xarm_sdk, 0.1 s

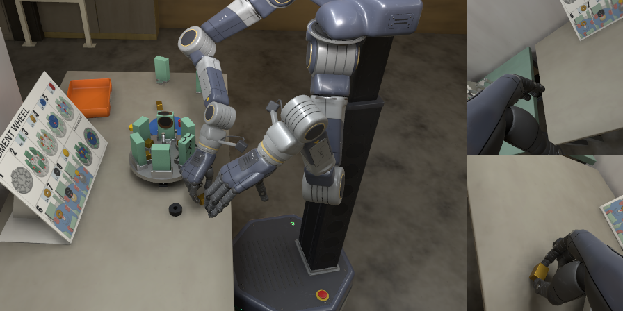R 371 147 26, -9 2 -100, 82 57 -6, 9, tips 15 31 124, 15 65 125, 7 45 62, -10 42 56, -22 42 51. L 341 420 274, 0 0 -100, -100 0 0, 96, tips 15 12 123, 21 -106 124, 4 -106 125, -13 -107 122, -28 -104 102. Base. Camera 527 1099 987, -19 -74 -64, -98 22 4
right.set_servo_cartesian([370.6, 147.4, 25.8, -176.4, -4.2, 124.9])
right.set_gripper_position(82)
right.move_thumb(14.8, 30.9, 123.8)
right.move_index(15.2, 65.1, 125.1)
right.move_middle(6.9, 45.3, 62.2)
right.move_ring(-10.4, 42.4, 56.1)
right.move_little(-22.1, 42.0, 50.7)
left.set_servo_cartesian([340.8, 420.3, 274.0, -179.9, -0.2, -90.0])
left.set_gripper_position(850)
left.move_thumb(15.0, 12.0, 123.1)
left.move_index(21.1, -105.7, 124.2)
left.move_middle(4.0, -106.2, 125.3)
left.move_ring(-12.6, -106.9, 121.5)
left.move_little(-28.2, -104.4, 102.2)
base.move(0.0, 0.0, 0.0)

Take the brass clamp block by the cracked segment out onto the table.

right.set_servo_cartesian([370.6, 147.4, 26.2, -176.4, -4.2, 124.9])
right.set_gripper_position(92)
right.move_thumb(14.8, 29.4, 123.8)
right.move_index(15.2, 66.7, 125.1)
right.move_ring(-10.7, 42.2, 56.0)
right.move_little(-21.7, 41.9, 50.5)
left.set_servo_cartesian([340.7, 420.3, 274.0, -179.9, -0.1, -90.0])
